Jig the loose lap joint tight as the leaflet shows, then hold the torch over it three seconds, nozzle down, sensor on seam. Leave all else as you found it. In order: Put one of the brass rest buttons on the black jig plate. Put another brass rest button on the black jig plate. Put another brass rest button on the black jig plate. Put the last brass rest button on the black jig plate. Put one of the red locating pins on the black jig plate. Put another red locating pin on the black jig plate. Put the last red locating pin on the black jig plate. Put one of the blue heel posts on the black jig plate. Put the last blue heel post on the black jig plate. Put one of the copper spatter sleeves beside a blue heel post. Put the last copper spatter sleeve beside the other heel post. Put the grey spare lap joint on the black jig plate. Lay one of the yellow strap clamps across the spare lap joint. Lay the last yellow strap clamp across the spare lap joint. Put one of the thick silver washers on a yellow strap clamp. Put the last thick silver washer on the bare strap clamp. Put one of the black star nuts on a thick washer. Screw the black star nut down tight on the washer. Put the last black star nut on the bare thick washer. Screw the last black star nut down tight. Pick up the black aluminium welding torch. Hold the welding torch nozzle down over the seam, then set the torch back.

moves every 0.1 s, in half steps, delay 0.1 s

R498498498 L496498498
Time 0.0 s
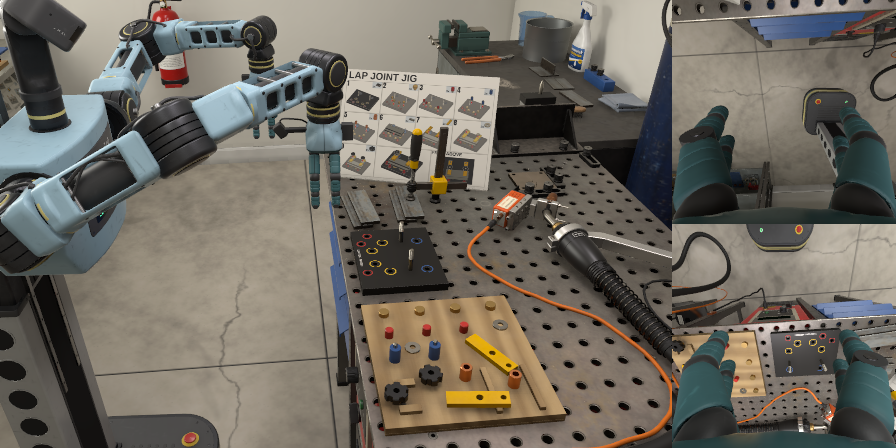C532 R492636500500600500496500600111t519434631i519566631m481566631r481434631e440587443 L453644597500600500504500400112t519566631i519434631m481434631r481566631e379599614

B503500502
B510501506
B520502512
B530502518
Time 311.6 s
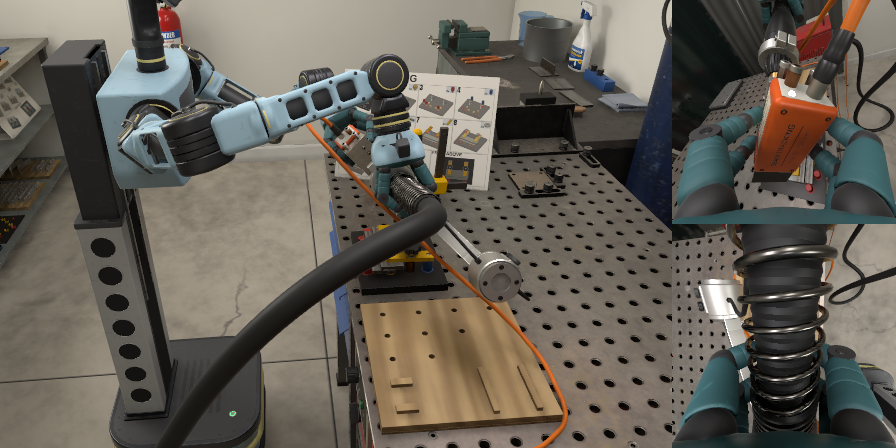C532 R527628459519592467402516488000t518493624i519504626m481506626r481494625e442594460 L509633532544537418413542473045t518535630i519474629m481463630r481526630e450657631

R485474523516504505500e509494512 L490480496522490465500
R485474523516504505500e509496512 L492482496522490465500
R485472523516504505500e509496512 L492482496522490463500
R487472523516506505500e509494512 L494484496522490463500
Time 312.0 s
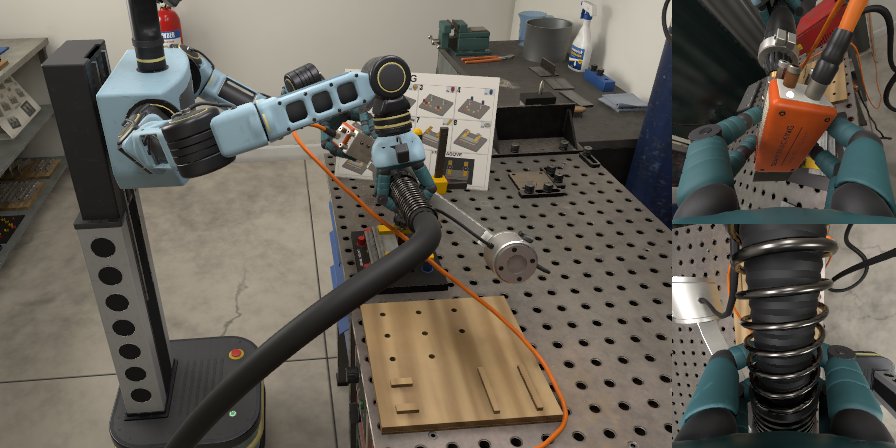C532 R527628460518595474402517492000t518493624i519504626m481506626r481493625e443594460 L509630532556535425427564475045t518535630i519473629m481464631r481526630e452655632

R487474521516504505500e509494512 L496484496520492463500
R487474521516504503500e508496510 L498486498520492463500
R487472521516504503500e506496510 L498486498520494463500
R487472521516504503500e508496510 L498486498520494461500
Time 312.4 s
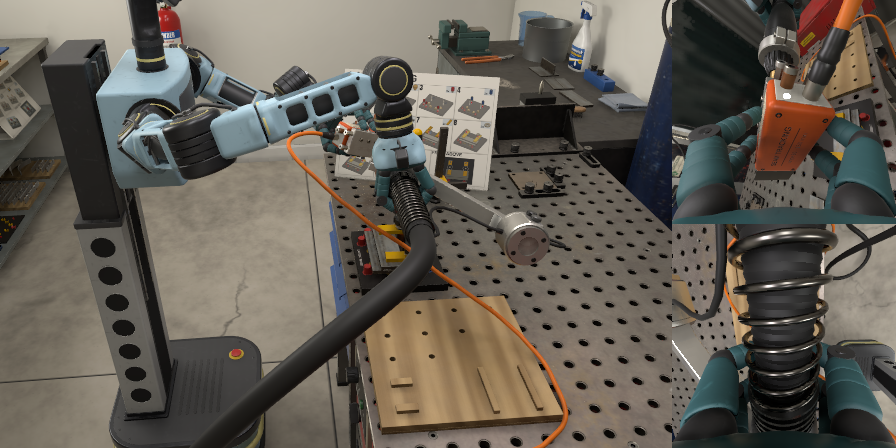C532 R527629461517597482401517496000t518493625i519504625m481506626r481493625e443595460 L509627532567528431445581479045t519534630i519473629m481465631r481526630e452653633

R485472519516504505500e508496510 L500486498520494461500
R485474519514504505500e508496510 L500488500520494461500
R487474519514504503500e506496510 L502488500518494463500
R487474517514504503500r500519488e506498510 L502488500518496463500
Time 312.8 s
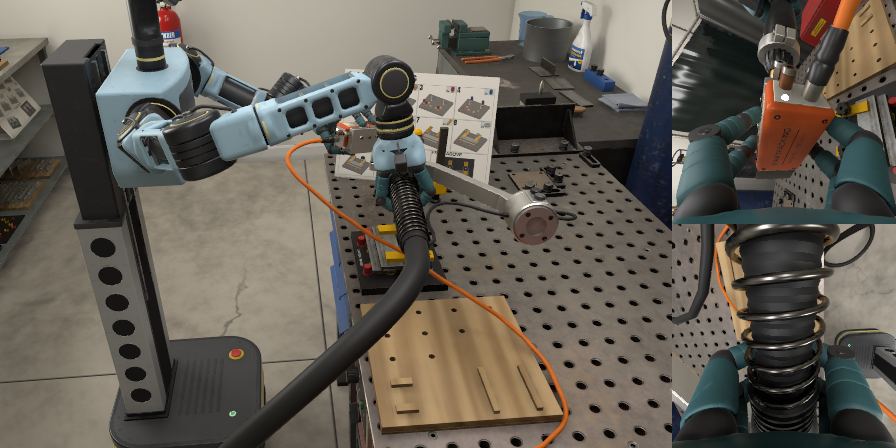C532 R527629462516598489401516500000t518493625i519504625m481506626r481493625e443595460 L510625532574518435465593486044t519533630i519473629m481465631r481527630e453652634

R487474517514504501500e506496510 L502488500516496465500
R487474517512502501500e504498508 L504488502516496467500
R487474517512502503500e506498508 L504490502516496467500t499470491m500547479r500460480
R487474515512502503500e506496510 L504490502515498469500
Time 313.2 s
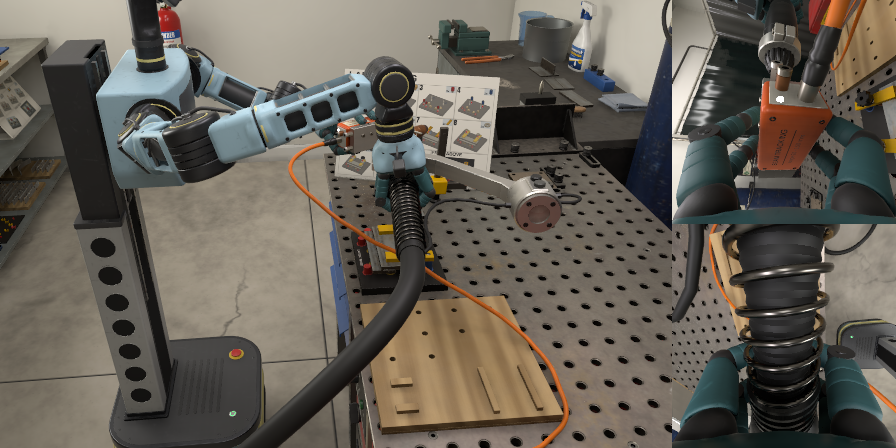C532 R527629463517598495401517504000t518493625i519504625m481505626r481493625e443596460 L511624533577508437483598493044t519532629i519472630m481467631r481527630e453652636

R487474515e508494510 L500492500513498477500
Re507492512 L498494500509498484500
Li500542480r500459479
hold
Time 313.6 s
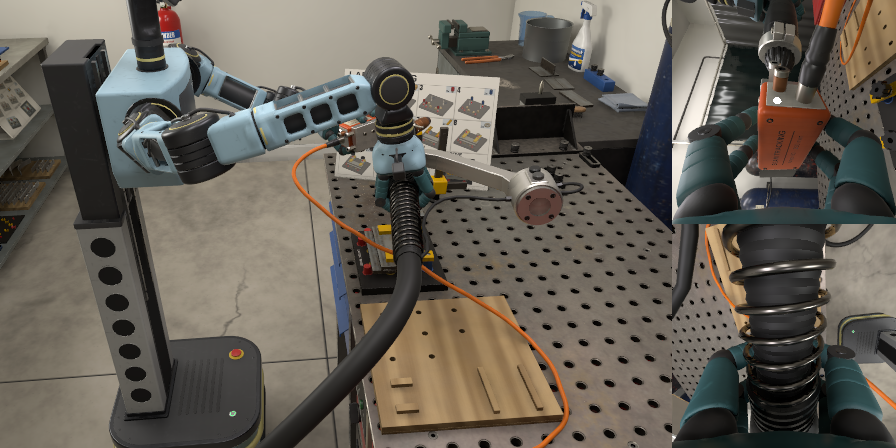C532 R527629464517599498402517505000t518493625i519504625m481506626r481493625e443596459 L512623533578502437494600496044t519531629i519471630m481467631r481527630e453652637

hold
hold
Lt500478494i500533487m500537487r500468486
Lt500492499i500512498m500513498r500488497
